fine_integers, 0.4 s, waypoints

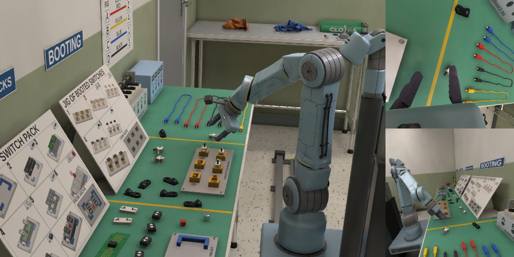R 374 -225 70, 64 -23 -74, 40 -72 57, 56. Base. Camera 195 1543 730, 13 -92 -36, -99 -15 2
37413,-22548,6973,24289,8244,7802,5588,0,0,0

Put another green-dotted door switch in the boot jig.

35805,-26388,5811,26462,71,9611,5588,-4,2,0
